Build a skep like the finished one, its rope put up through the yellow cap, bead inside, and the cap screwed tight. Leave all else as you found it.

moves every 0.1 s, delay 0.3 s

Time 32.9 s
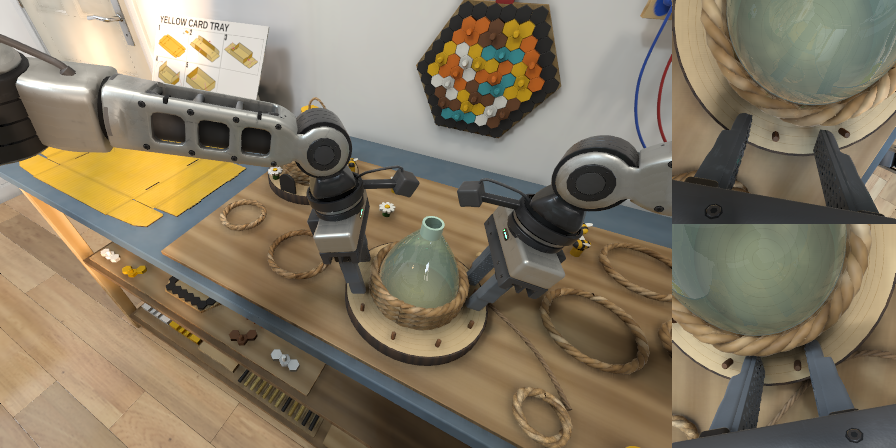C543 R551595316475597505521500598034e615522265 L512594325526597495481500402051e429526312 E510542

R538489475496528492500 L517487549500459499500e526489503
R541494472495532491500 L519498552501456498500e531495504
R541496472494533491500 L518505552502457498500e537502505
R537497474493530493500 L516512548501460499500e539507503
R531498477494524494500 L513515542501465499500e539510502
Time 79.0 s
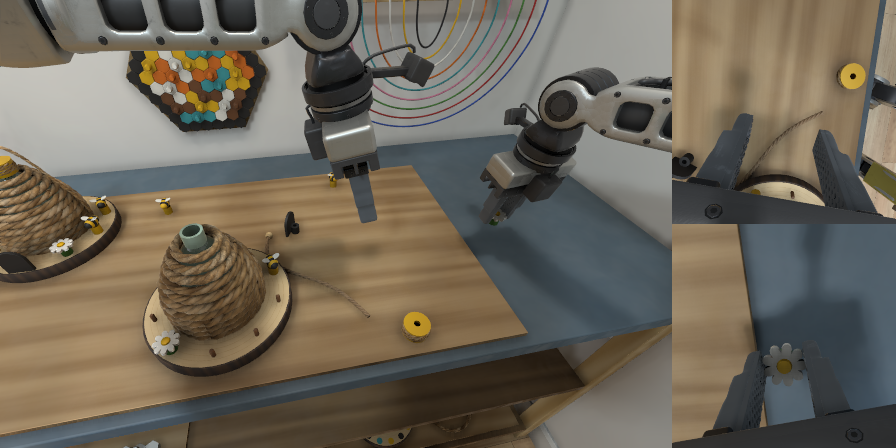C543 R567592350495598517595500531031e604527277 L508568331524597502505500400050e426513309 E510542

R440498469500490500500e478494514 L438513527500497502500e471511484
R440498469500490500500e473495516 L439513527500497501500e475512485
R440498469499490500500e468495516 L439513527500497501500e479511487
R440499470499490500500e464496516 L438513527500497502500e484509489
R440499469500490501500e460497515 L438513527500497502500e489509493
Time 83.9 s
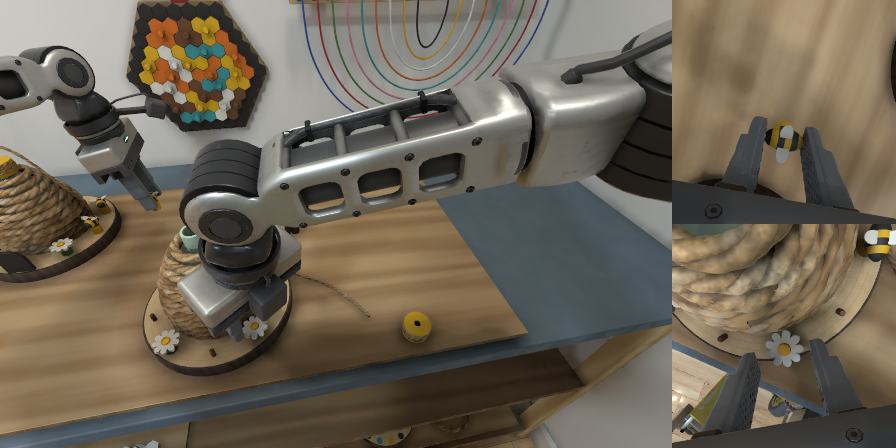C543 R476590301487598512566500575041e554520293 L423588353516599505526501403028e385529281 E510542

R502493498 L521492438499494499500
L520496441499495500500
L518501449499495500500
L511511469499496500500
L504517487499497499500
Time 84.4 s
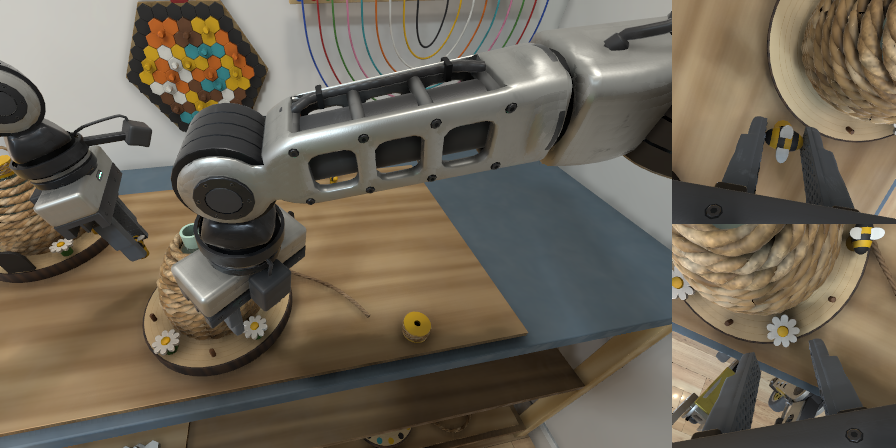C543 R478584300487598512566500575041e556518293 L435583319516598507536501407028e376534262 E510542

L501512497
hold
hold
L501507500500501501500
L502513501500502501500
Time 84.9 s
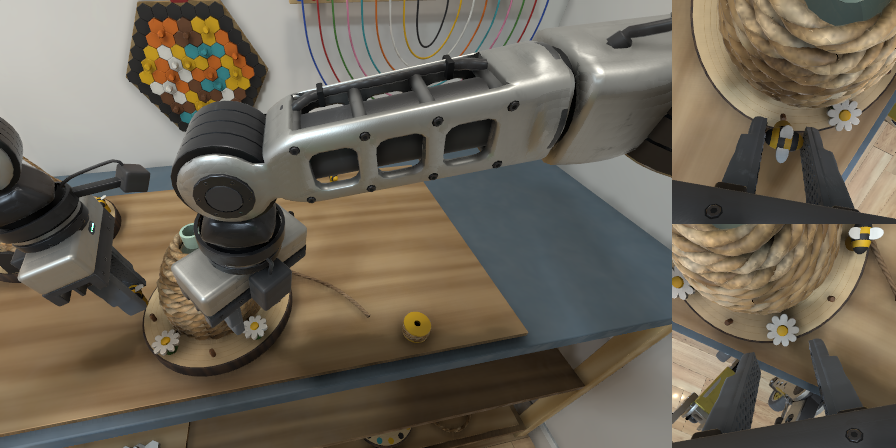C543 R478584300487599512566500575041e556518293 L439588308516598507541500409028e375536257 E510542

L502513501500502500500
L500509500
L500507500
L500506500
L500504500
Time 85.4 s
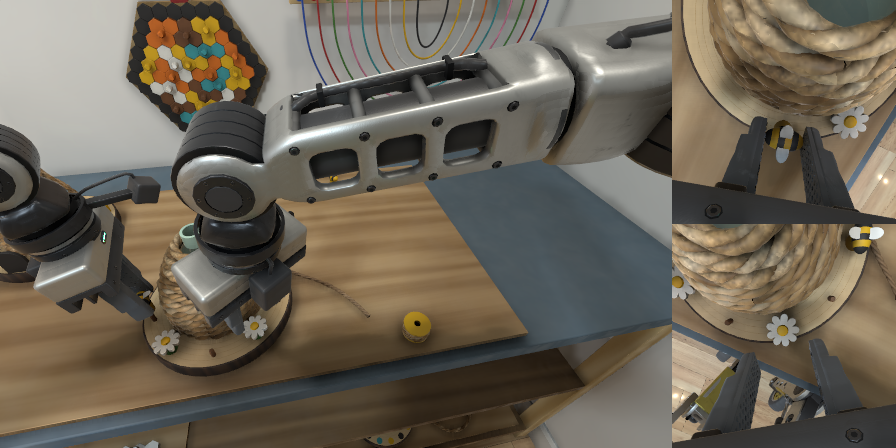C543 R478585300487599512566500575041e556518293 L440592308516599507539500408028e375536259 E510542

hold
hold
hold
L500504500
L500508500
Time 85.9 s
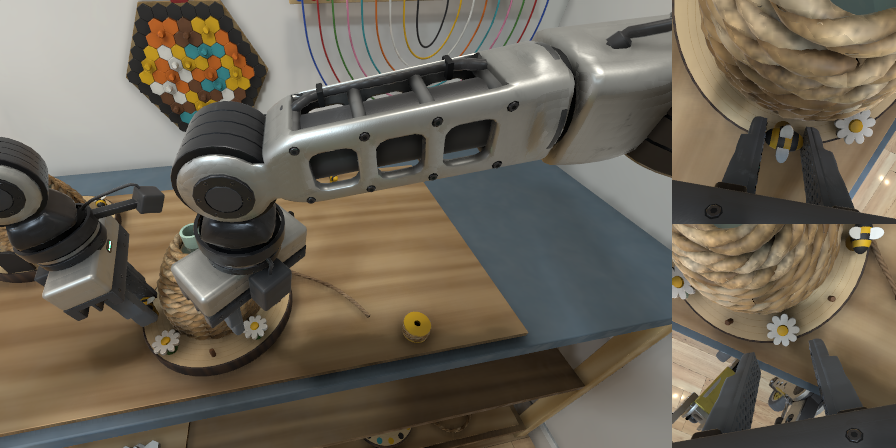C543 R478584300487599512566500575041e556518293 L440595308516598507539500408028e375536259 E510542

L500506500
L500502500
hold
hold
L500500500500500500510
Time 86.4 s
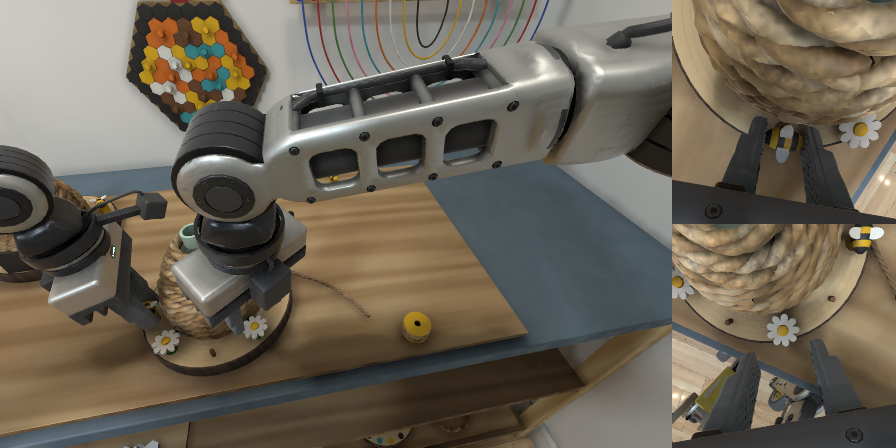C543 R478584300487598512566500575041e556518293 L439597308516599507539500408028e375536259 E510542

hold
hold
hold
L499494500
L497484499
L496471499500501500500
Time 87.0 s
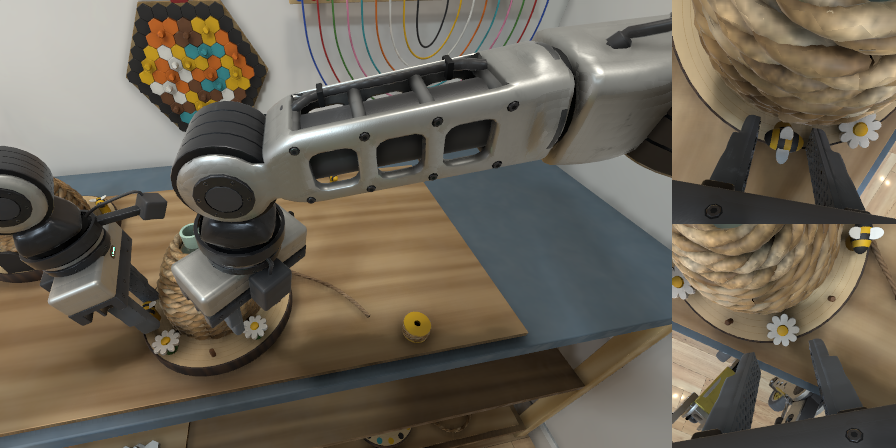C543 R478584300487599512566500575041e556518293 L439597308516599507539500408038e375536259 E510542

L496460501500502500500
L502454508500506500500
L512451519499510500500
L522453529499513500500e517474545
L528459536500515500500e523468548
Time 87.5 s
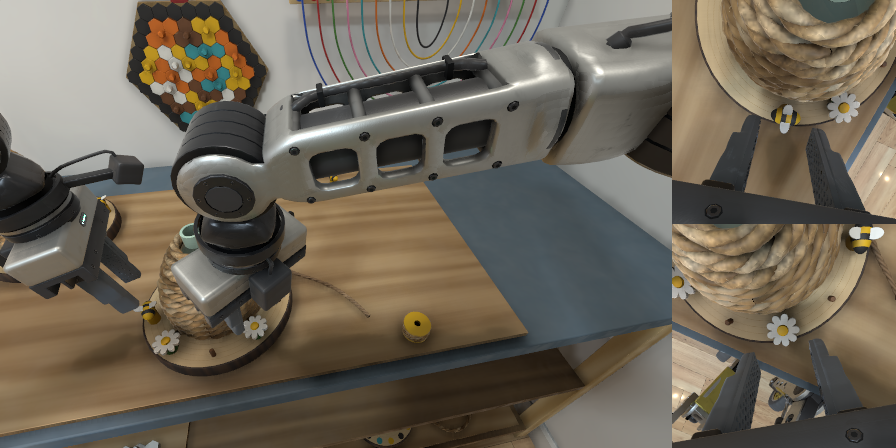C543 R478584300487598512566500575041e556518293 L438583308516598507537501407038e375535257 E510542

L532470542500515500500e529470548
L536483546500515500500e535476548
L537496548500514500500e539483545
L537507548501514499500e542490542
L535521546501515499500
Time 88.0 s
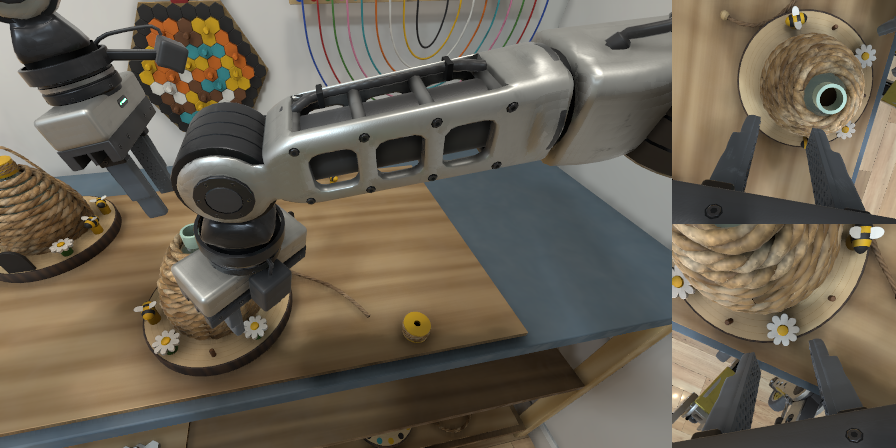C543 R478585300487599512566500575041e556518293 L454561329517599501509499400038e389520285 E510542

L531534541501515500500
L526543534501514500500
L520547527501513500500
L514542521501510500500
L510531515501507499500
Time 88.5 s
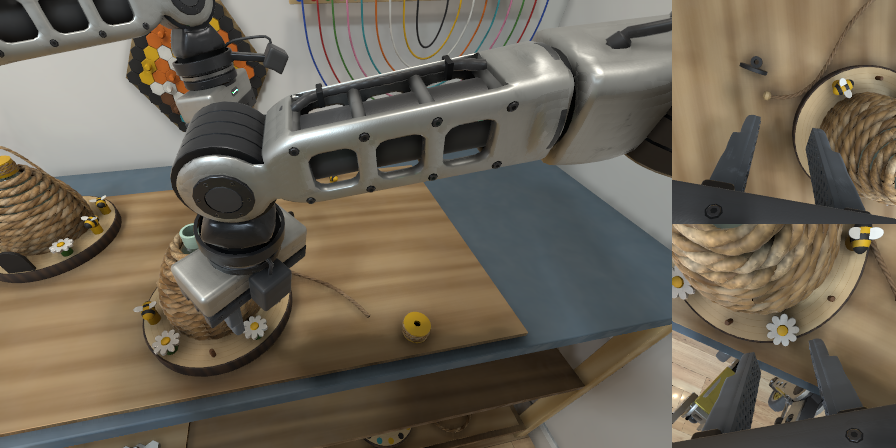C543 R478585300487598512566500575041e556518293 L472573352517599496481499402038e411521305 E510542

L506519509501504499500
L502508503501502500500e504500502
hold
hold
L499501500
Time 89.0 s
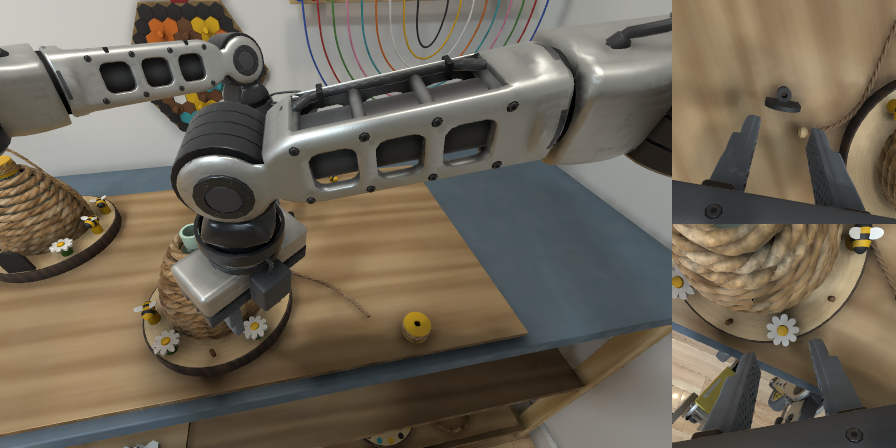C543 R478585300487599512566500575041e556518293 L478587359517598494469500405038e419528310 E510542

hold
L500502500500499500520
L502513500500498500500
L504524499500496500500
L506529499
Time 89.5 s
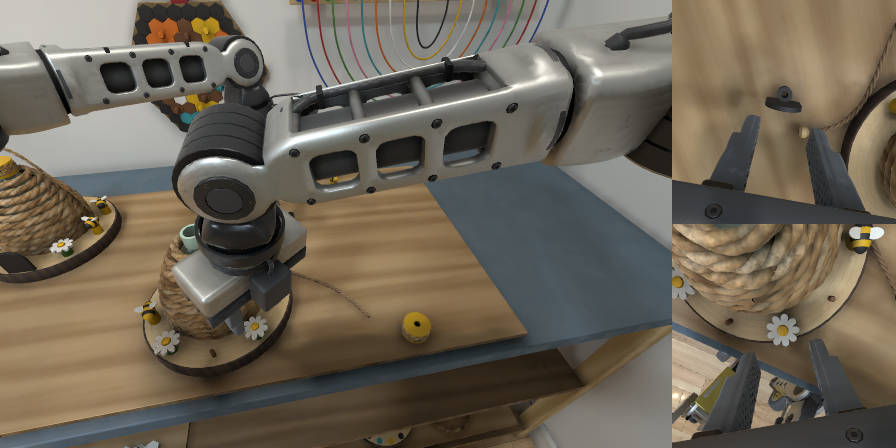C543 R478585300487599512566500575041e556518293 L478587359516598495469500405040e419528310 E510542

L505528499500498500500
L504524499
L503520499
L502512499
hold
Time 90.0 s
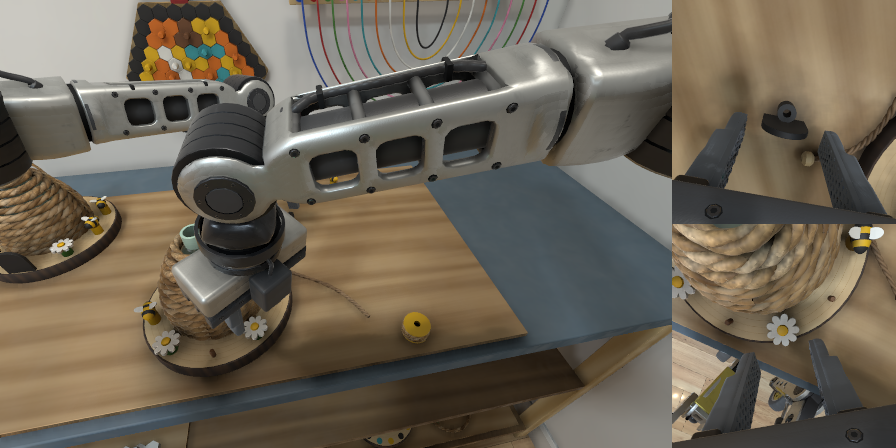C543 R478585300487599512566500575041e556518293 L480600359517598495473500404058e421533310 E510542

hold
L500500500500500500472
hold
hold
hold
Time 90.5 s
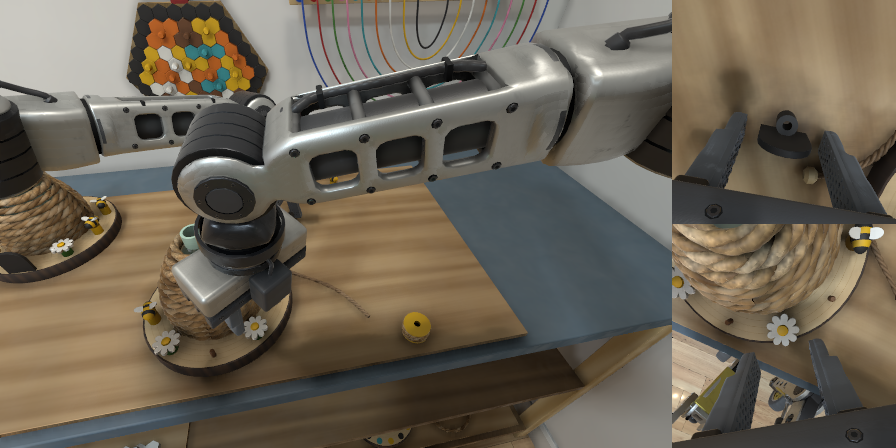C543 R478585300487598512566500575041e556518293 L481605358517598495473500404057e422536311 E510542

R501500499 L500498500
R507500493 L500488500500500500492
R514500486 L500477500e498487499
R516499484 L500474500e500485500
R514500486 L500477500
R508500492 L500487500
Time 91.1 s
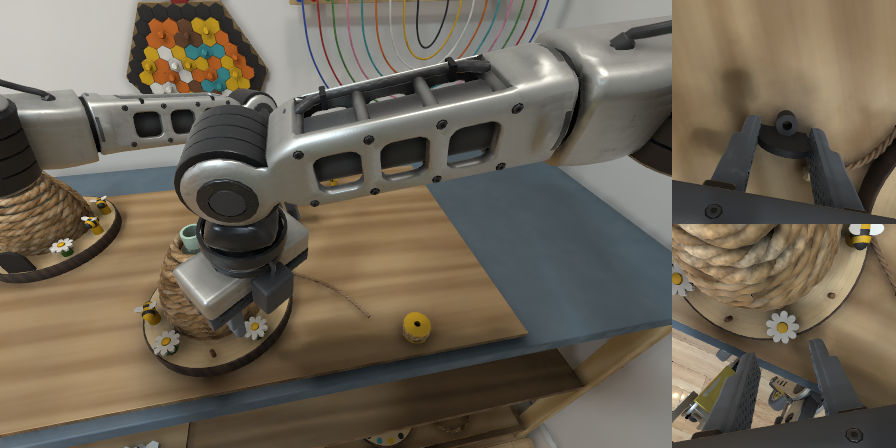C543 R479585299487599511566500575041e557518293 L481603358517598495473500404037e421535311 E510542

hold
R500500500
hold
L500500500 B500500501
B500500506
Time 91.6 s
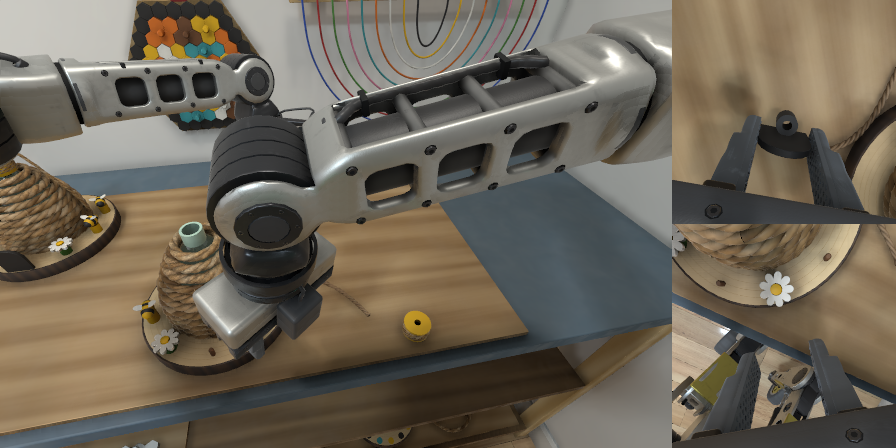C543 R485584293487598512566500575041e562516292 L481592359517598495473500404037e421529310 E510542

B500500514
B500500525
L499500500 B500500536
B500500545
L499500500 B500500553
B500500560
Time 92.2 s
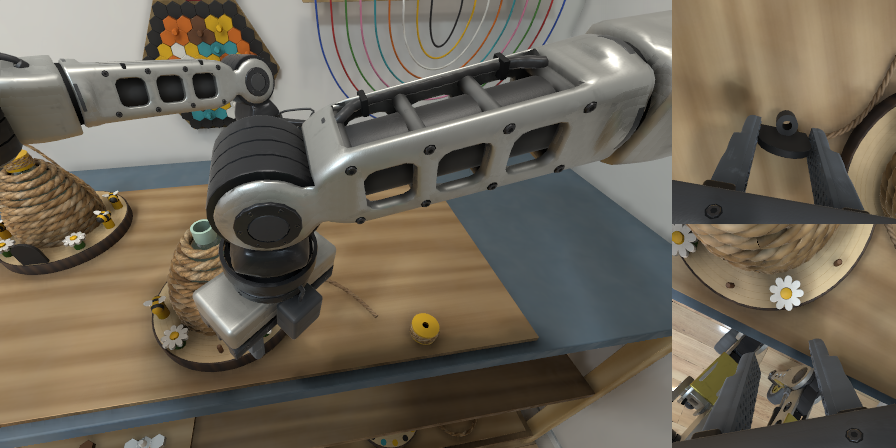C543 R485584293487598512566500575041e562516292 L480592359517599496473500404037e421529310 E510542

R499500499 L499500499 B500500566
B500500571
B500500575
B500500578
B500500578
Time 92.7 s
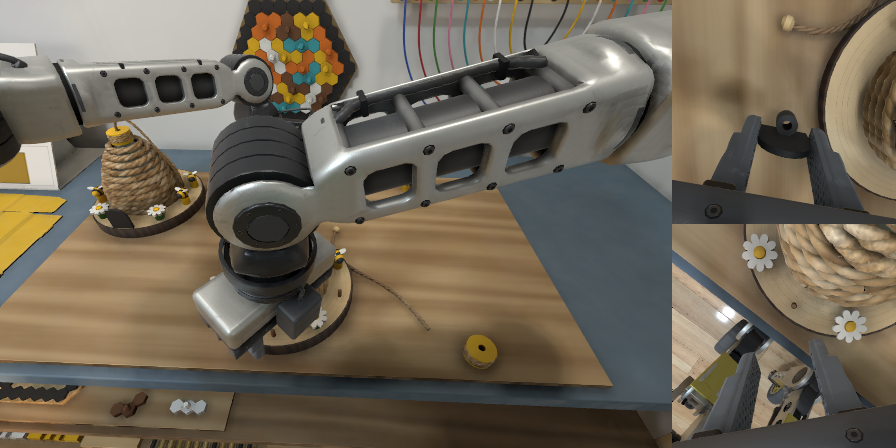C543 R484584293487599512566500575041e562516292 L480592358517598496473500404037e420529310 E510542

B500500577
L500500500 B500500575
B500500572
B500500567
B500500561
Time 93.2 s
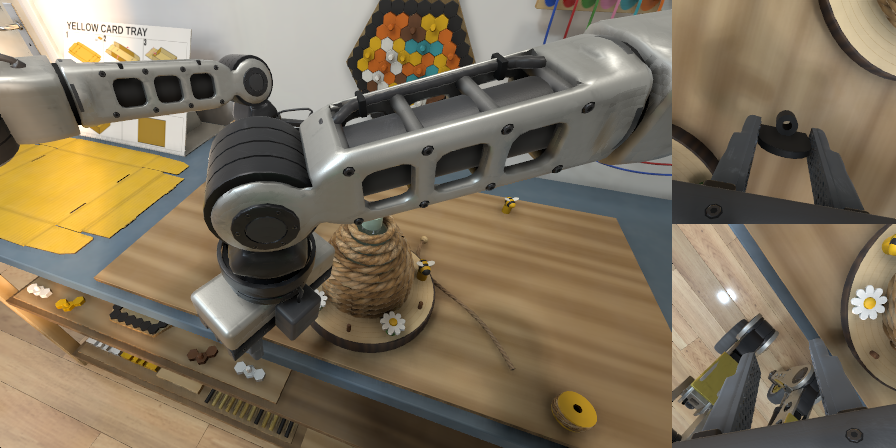C543 R484584293487599512566500575041e562516292 L480592358517598496473500404037e420529310 E510542

B500500553
B500500545
L501500500 B500500536
R501500501 B500500526
L501500500 B500500515
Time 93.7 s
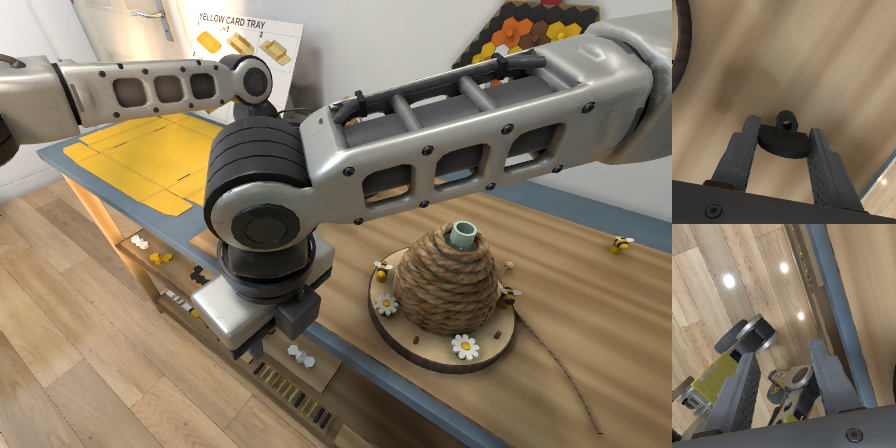C543 R484584293487599512566500575041e562516292 L480592358517598496473500404037e420530310 E510542

L502500500
hold
hold
hold
hold
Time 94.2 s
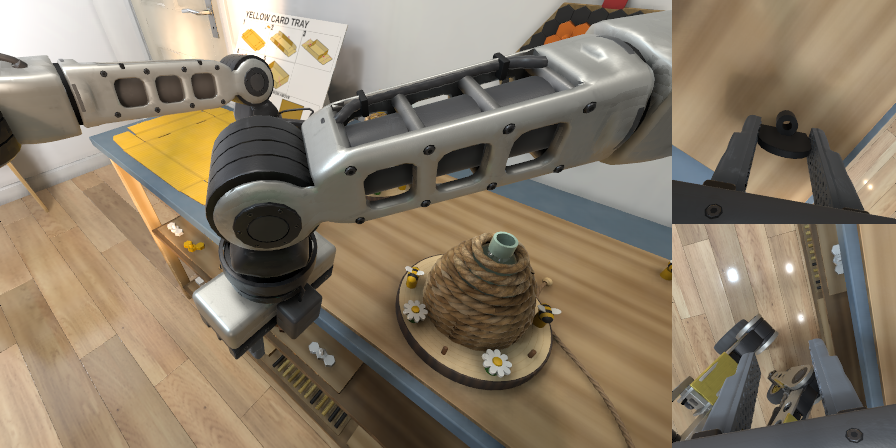C543 R485584293487599512566500575041e562516292 L481592358517598496473500404037e421530310 E510542

E490500
E464501
E431502
E404503
E393503
E402503
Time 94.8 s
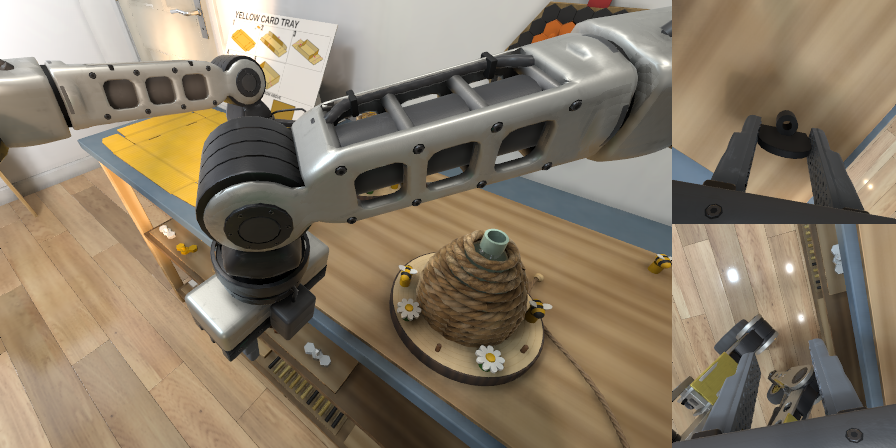C543 R482584292487599511563500578041e559516295 L475592357517598496478500402037e417529306 E508542

E430502
hold
hold
hold
hold
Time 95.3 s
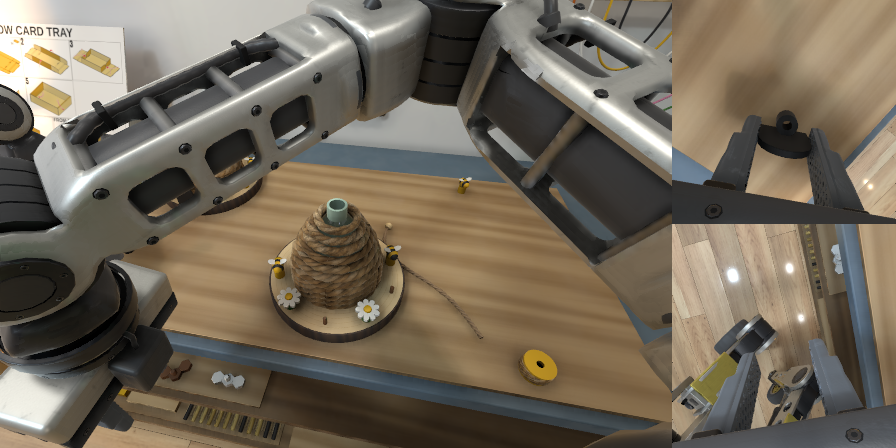C544 R453584275483599503517500598041e520516315 L415592328517598505528500404037e390529256 E479543

hold
hold
R501499502500501500509 L501500500
R508495509500506500500 L505500497500498500500
R516490519500512500500 L511499494500496500500
R525485530500520500500 L516499492500493500500
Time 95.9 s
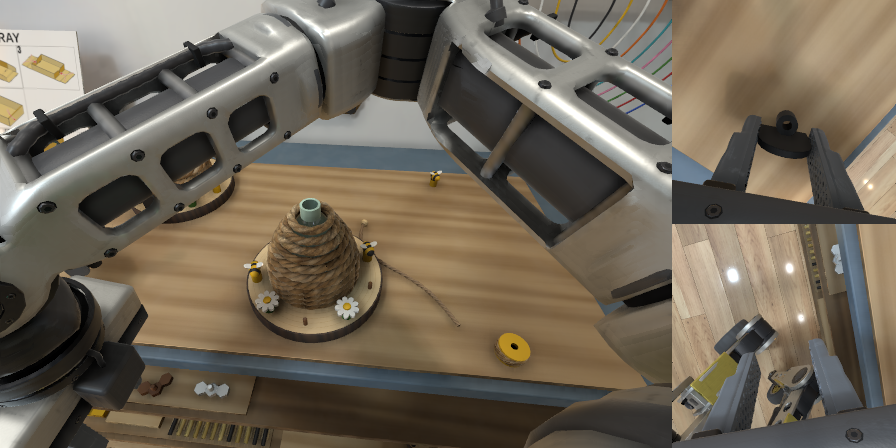C544 R451584272483599502512500599041e515516316 L410592324516598506533500406037e388529250 E476543

R532481539500526500500 L520499490500492500500
R537478544500529500500e550484510 L525499487500490500500
R539476546500530500500 L529498484499488500500
R539476546500531499500 L532498483499487500500
R539476547500531499500 L533498483500487500500e500491498
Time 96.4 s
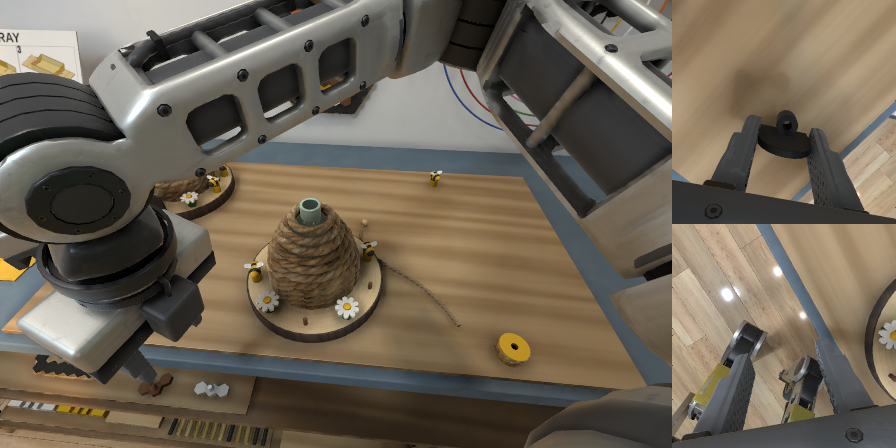C544 R463576287484598508545500589050e529512321 L418592319515598508543500410037e387528248 E476543

R540477547500531499500 L533499482500486499500e502491501
R540477546500531500500 L533499482500486499500
R540481547500531500500 L533499482500487500500
R541486548500532499500e535500492 L533499482499487500500
R541493548501533499500e531502492 L533498483499486499500
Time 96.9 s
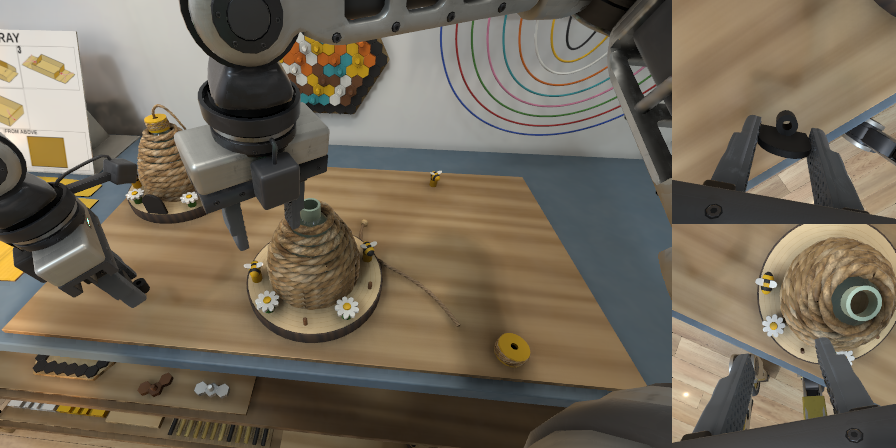C544 R485563313491599515587500549050e558506322 L436591310513598512565500424037e387524246 E476543

R541501548501533499500e528506493 L533498483500486499500
R541511548500532499500 L534499485500486500500
R541518547500531500500 L535499487500485500500
R540523546501531500500 L535499489499485500500
R539525545501531499500 L536498492500485500500e526491524
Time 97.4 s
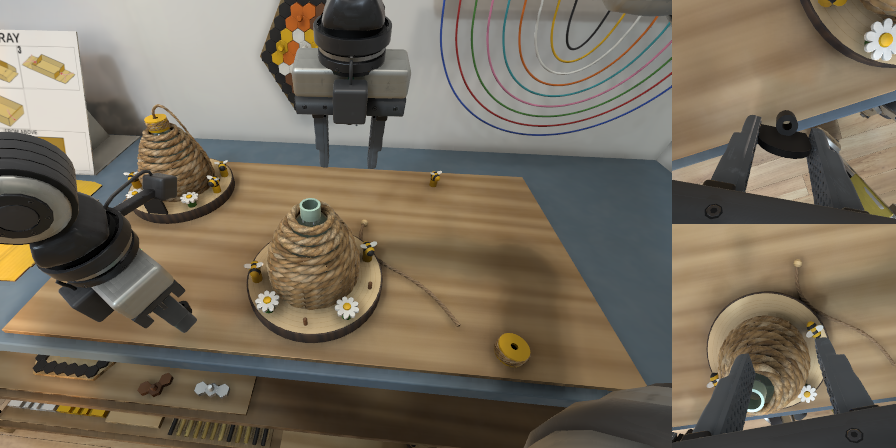C544 R508558339502599517599500488050e577507318 L454590300510598515582500443037e390521251 E476543

R538526544501531499500 L537498497500485499500e530491525
R538526544501530500500 L537499502500485499500
R538526544500530500500e497510504 L534499507500486499500
R537527544500530500500e491511507 L531499510500488500500
R535524541501529500500e488513509 L526498510500490500500
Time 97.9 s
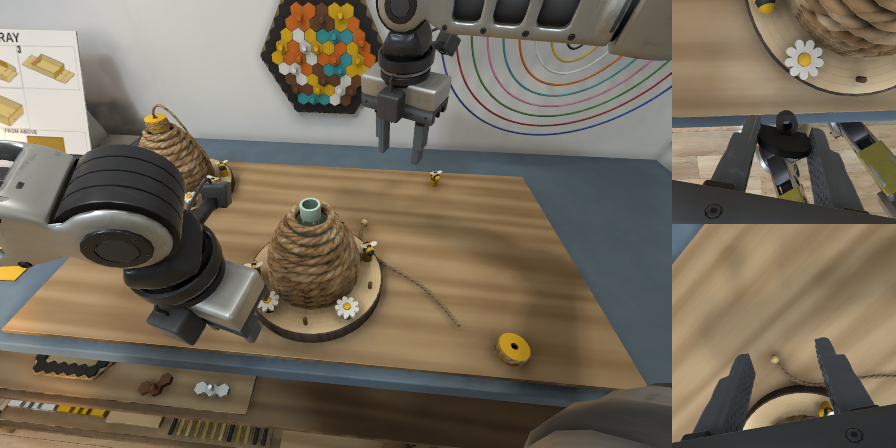C544 R533573366512599512571500430050e585517318 L476589296505598517596500471037e407516266 E476543

R531522537501526500500e484511509 L521499508500492500500
R523517529501519499500 L515500506500494499500
R514511520501513499500 L510500504500496499500
R506505510501506500500 L505499502
hold
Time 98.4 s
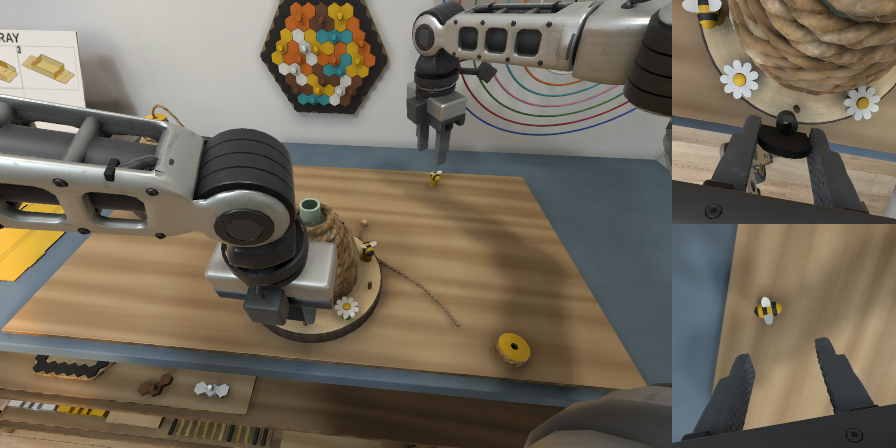C544 R550585385516599505531499405050e579522321 L489589300502599517599500488037e420515273 E476543

hold
hold
hold
hold
R503511501500497500500 L500507499
